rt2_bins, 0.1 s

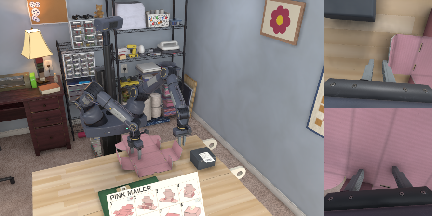R 474 22 15, 0 0 -100, 96 30 0, 69. L 552 311 69, 0 0 -100, -5 -100 0, 20. Base. Camera 1902 -429 1120, -81 36 -46, 40 92 1

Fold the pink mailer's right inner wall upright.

0 128 128 128 128 128 128 94 128 119 132 128 128 128 208 128 128 128
